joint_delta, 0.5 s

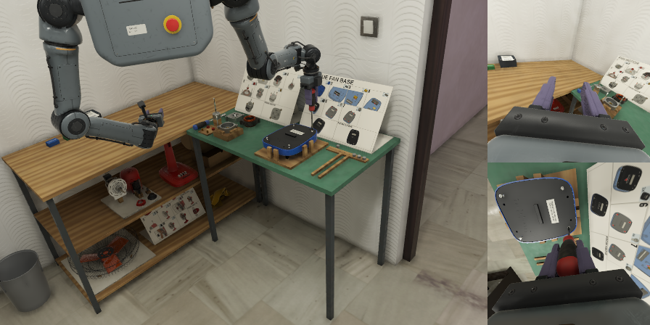R joints 22 11 36 62 53 -85 53, 414 -574 230, 0 1 -100, 60 -80 -1, 30. L joints -5 18 -55 80 52 9 -155, 458 118 272, 99 -8 -6, -8 -100 0, 50. Torso joints 746. Base. Camera -1214 -107 933, 86 -7 -51, -14 -98 -11

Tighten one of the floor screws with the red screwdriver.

R618473641419694662853470 L500501500501500499500500 B500500500
